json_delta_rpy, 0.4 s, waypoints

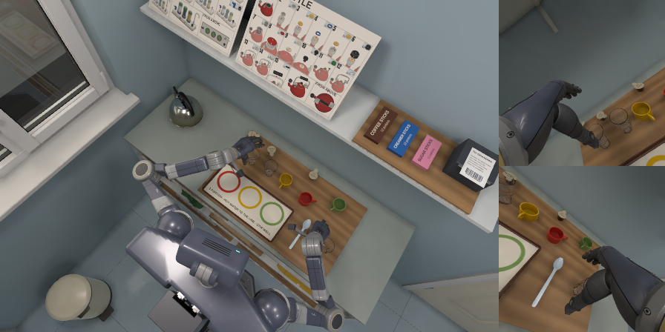R 465 -194 996, -1 0 -100, 100 0 -1, 96, tips 15 -12 123, 21 106 124, 4 106 125, -13 107 122, -28 104 102. L 564 221 1102, 40 -15 -91, -90 12 -42, 96, tips 15 12 123, 21 -106 124, 4 -106 125, -13 -107 122, -28 -104 102. Base. Camera 6 -109 2347, 36 22 -91, 62 -78 5

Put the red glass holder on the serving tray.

{"right": {"position": {"x": -2.2, "y": -0.2, "z": 1.0}, "rotation": {"roll": 0.1, "pitch": -0.2, "yaw": 0.0}}, "left": {"position": {"x": -2.4, "y": -0.2, "z": 1.3}, "rotation": {"roll": 0.0, "pitch": -0.1, "yaw": 0.0}}, "base": {"forward": 14.3, "left": 3.0, "turn_left": 0.6}}
